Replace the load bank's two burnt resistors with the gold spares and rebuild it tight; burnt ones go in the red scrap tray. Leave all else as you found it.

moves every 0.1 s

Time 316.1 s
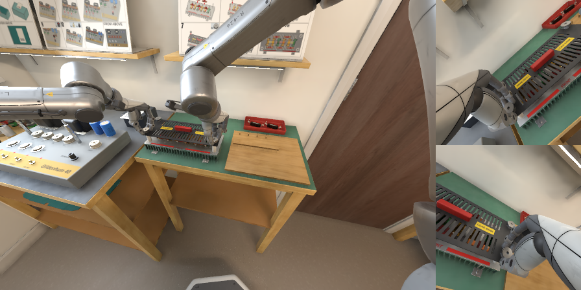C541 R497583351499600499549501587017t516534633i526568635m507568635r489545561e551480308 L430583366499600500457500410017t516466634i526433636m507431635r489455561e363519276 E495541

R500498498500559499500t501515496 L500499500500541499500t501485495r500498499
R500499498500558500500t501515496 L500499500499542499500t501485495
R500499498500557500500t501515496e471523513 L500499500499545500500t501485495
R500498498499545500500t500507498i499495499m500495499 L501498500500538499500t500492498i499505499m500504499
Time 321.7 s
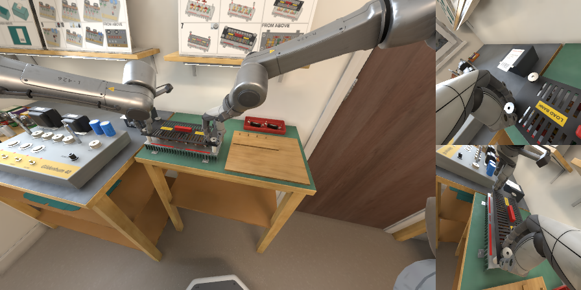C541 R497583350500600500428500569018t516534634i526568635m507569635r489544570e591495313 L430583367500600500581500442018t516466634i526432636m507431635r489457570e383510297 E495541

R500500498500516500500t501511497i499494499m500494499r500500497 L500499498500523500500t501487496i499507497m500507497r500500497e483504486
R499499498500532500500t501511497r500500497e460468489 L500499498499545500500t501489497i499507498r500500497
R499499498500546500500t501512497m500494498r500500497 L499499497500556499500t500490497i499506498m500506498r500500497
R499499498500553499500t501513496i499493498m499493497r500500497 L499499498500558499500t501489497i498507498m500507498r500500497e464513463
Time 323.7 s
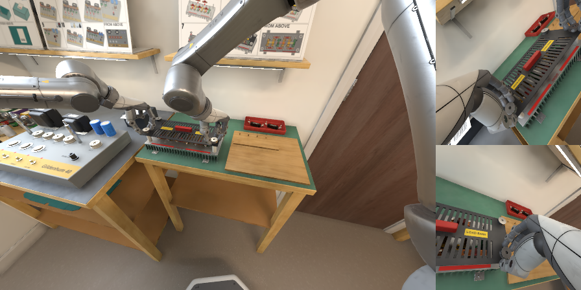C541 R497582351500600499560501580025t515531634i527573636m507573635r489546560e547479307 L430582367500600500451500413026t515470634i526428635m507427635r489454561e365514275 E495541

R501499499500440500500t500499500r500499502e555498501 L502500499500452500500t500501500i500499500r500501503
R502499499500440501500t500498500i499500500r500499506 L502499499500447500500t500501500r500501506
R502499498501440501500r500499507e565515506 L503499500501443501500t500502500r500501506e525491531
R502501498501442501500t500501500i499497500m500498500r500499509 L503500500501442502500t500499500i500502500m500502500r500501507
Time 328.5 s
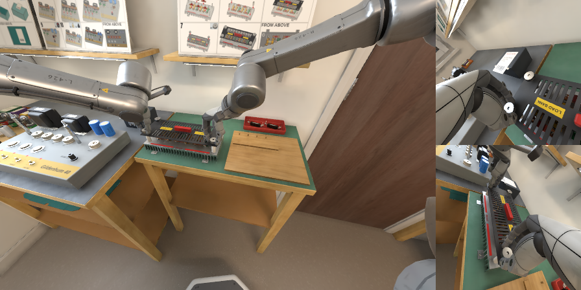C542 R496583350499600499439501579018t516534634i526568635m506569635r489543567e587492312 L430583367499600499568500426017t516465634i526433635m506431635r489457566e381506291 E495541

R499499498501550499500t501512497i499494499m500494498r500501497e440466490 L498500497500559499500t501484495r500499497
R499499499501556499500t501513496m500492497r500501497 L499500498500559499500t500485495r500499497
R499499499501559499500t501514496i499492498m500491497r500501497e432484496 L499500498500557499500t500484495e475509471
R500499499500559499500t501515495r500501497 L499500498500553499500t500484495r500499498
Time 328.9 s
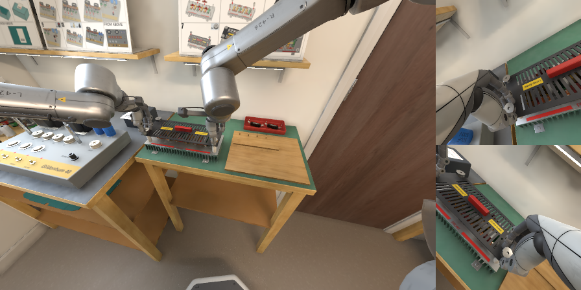C541 R497583351499600499510501600018t516535634i526568635m506570635r489545563e564481309 L430583367499600499492499400017t516466634i525433635m506431635r489456562e368511278 E495541

R500499499500558499500t501515495e441502501 L500500499501547499500t500484495i499509497
R500499499500558499500t501515495r500501499 L500500499500542499500t500485495r500499499
R500499499500559499500t501515495r500501499 L499500499500539500500t500484495r500498499
R501499499500558500500t501515495e464520511 L500500500500539500500t500485495i498510497
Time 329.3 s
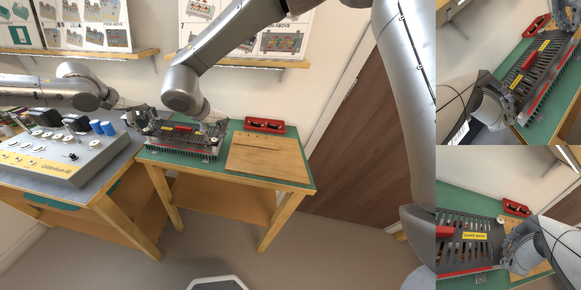C541 R496583351499600500574500568017t516535634i526568635m507569635r489546561e543483310 L430583367500600500441500419017t516465634i526432635m506431635r489455561e366511276 E495541

R501499499499557500500t500515495 L500499500500541500500t499485495
R500499498499545500500t500508498i499496499m500496499 L501499499499534499500t500492498i499505499m500504499
R500498498499524500500t500501500i500499500m500501500 L501498499499520499500t500500501i500501500m500501500r500501500
R501497497500494500500t500499500i500501500 L501497499500497500500t500501500i500499500m500499500
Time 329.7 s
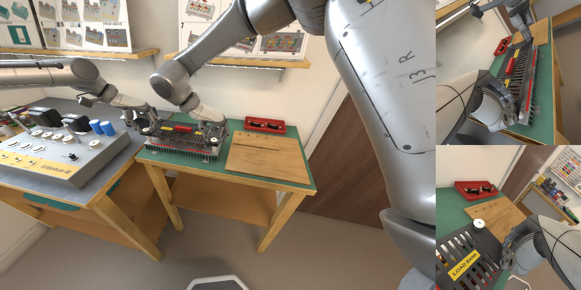C542 R496583351500600500600500503018t516535634i526569636m507570635r489546560e536490313 L430583366500600501410500457018t516466634i526432635m506431635r489453560e367518281 E495541

R501497497500466500500e508486491 L501497499500474501500e501484490
R501497497500447500500t500499500m500501500 L501497498500462500500t500500499i500499499m500499499
R502497498500441500500t500499500i500500499 L502497497500461500500t500501500m500498500
R501498499500440501500t499497500i500502500m500503500e537484492 L502499498500462500500t499503500i500497500m500497500
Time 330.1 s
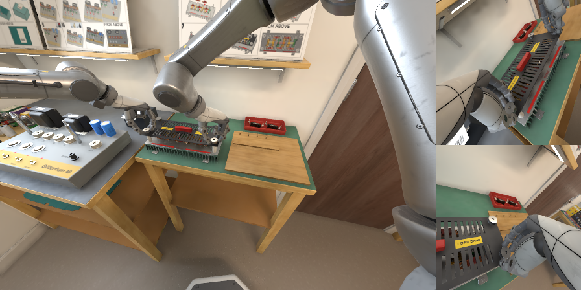C541 R497582351500600500582500558022t516533634i527572636m507571635r489546560e543483310 L429582367500600500435499424022t516467634i527429635m507428635r489454560e367510276 E495541

R501499500500440501500i499501500 L502499499501461500500m500497500
R501499499501439500500t500497500m500501500r500499502 L502499499501456500500m500498500
R501499498501439500500r500498505e559503502 L502499499501450500500t500502500i499500500m500501500r500502505
R502499498500440501500t500498500r500499506 L503500500501445500500m500501500r500503507
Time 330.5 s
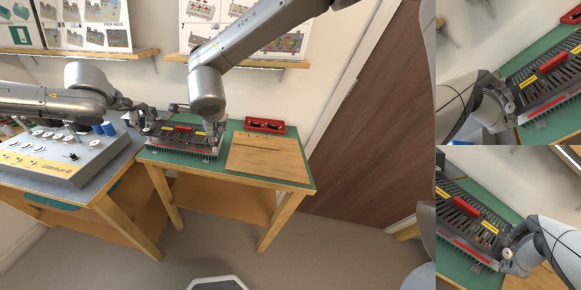C541 R497582351500600499522500597027t515530634i526573636m507573635r489545561e563481309 L430582366500600499482499402028t515470634i527427636m507426635r489454560e369508277 E495541

R502500499500441501500r500499506e566521507 L503500501501443501500r500502508e532488535
R503501500500444501500t500503500i500496500m500497500r500499507 L503500501500441501500t501497500i500504500m500503500r500500507
R502501499501450501500t501504500i500494500m500495500r500499505 L502500500500441501500t501496500i500505500m500505500e549484541
R501499500501463502500i500494500m500495500 L501501499499454502500t501496500i500505500m500505500
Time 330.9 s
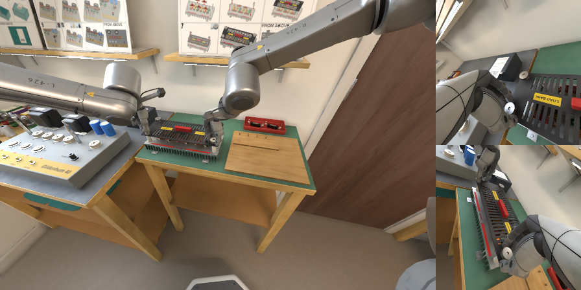C541 R497583350502600499440502580022t515531634i526570636m507571635r489543571e585491312 L430583367501600501567500425023t515469634i526430636m507429635r489456571e382503290 E495541

R501499499501481502500t500503501i500499500m501500500 L501499498499475502500t501497500i500506500m500505500
R500499498t500499500i499498499m500499499 Lt500497499i499502499m500502499
R499499497501498501500t500506498i499494498m500497498r500500499 Lt501491497i499504498m500505497r500500497
Rt501512496i499491498m499493498r500500497 Lt501485495i498507497m500508496
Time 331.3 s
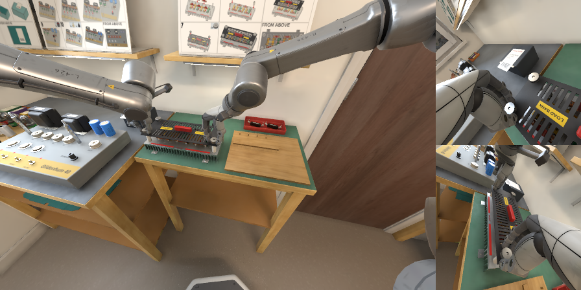C542 R497583350500600499428500570020t516532634i526568636m507569635r489543571e592495313 L430583367500600501581500442019t516467634i526432635m507431635r489456571e388501294 E495541

Rt501516495i499490497m500492497 Lt501485495i499508497r500500497
R500499497500507500500t501515495r500500497 L500499498499512500500t501486496i499509497r500500497
R500499497500520499500t501515495i498490497m500492497r500500497e474477494 L500499499500533500500t501487496r500500497
R499499497500533499500t501515495r500500497 L500499498500550500500t501487496r500500497
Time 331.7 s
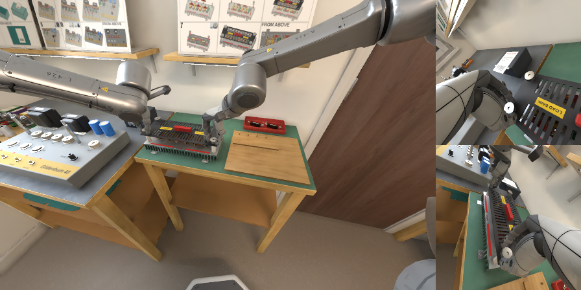C542 R496583350500600499437501577017t516534633i526567635m507569635r489543567e587491311 L430583366499600500568500427018t516466633i526433635m507432635r489456566e382503291 E495541

R499499497500542499500t501514496r500500497 L499499497500556499500t501486496i498508498r500500497e460515466
R499499498501547500500t501514496r500501497 L499499498500556499500t501486496r500499497
R500499498501549500500t501514496r500501497e441482495 L500499498500555499500t501486496r500499497
R500499498501550499500t501514496r500501497 L500499499500552499500t501486496
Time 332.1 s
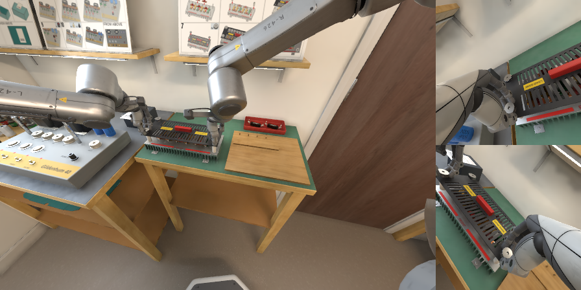C541 R497583350499600499495501600017t516534633i526567636m507569635r489544563e568481309 L430583366499600500496500400018t516466633i526432635m507432635r489455563e369508278 E495541

R500499498500550499500t501514496 L500499499500546499500t500486496r500499498
R500499498500551499500t501514496r500501498e448502501 L500500499500540499500t500486496e500498498
R500499498500550499500t501514496 L500500499500536499500t500486496r499499499
R500499498500550499500t501514496r500502499 L500499499500535499500t500486496
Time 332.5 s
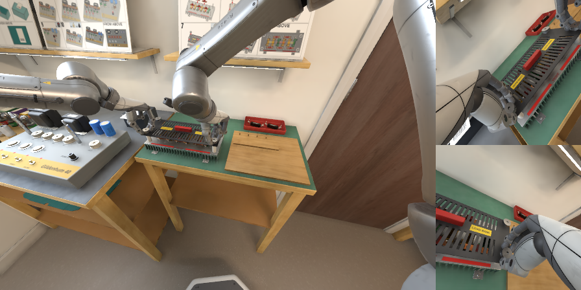C541 R496583351499600500561500579017t516535634i526568636m507569635r489545561e548481308 L429583367499600501440500420018t516466634i526432635m507432635r489454561e367508275 E495541

R500499498500550500500t501514496 L500499500499537500500t500486496
R500499498500550500500t501514496e471518510 L501499500499541500500t500486496r500499500
R500499498499550500500t501514496 L501499499499547500500t500486496
R500498498499539500500t500507498i499495499m500496499 L501499499499540499500t500493498i499505499m500503499
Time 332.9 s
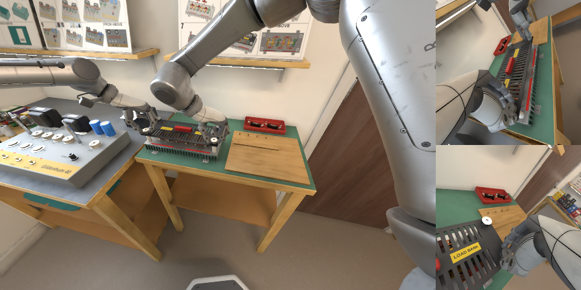C541 R496583351499600501598500520017t516535634i526568636m507569635r489547560e537487312 L429583367499600501406500465018t516465634i526432635m507431635r489453560e368517283 E495541

R500498498499521500500t500499500i500499500m500501500 L502498499499523499500t500501500i500501500m500501500r500501500
R500497497500496500500i500501500 L502497498499496500500i500499500m500499500e502498502
R501497497500472500500t500499500 L501497498499470500500e496483484
R501496497500456500500t500499500i499500500m500500499e514483489 L501497497500456500500t500500499i500499500m500499500
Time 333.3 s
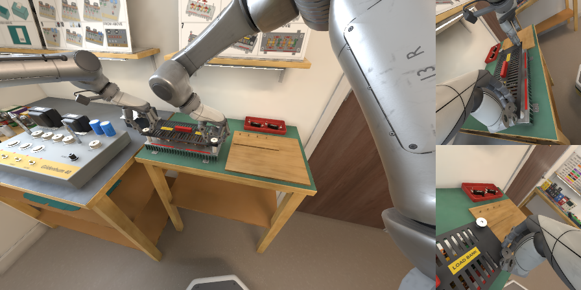C542 R496583350500600500599500512020t516533634i527570636m507571636r489547560e537487312 L429583366500600500403500474021t516467634i526430636m507430635r489454560e368517283 E495541

R501497498500450500500t500499500i499500500m500501500e521482489 L502498497500455500500t500501500i500499500m500499500
R501498499500449500500t499497500i499502499m500504500 L502498498500460500500t500503500i499498499m500498499
R501499499500449500500 L502499499500464500500
R501499499500449501500i500501499m500501500e540492497 L503500499501464500500i500499500
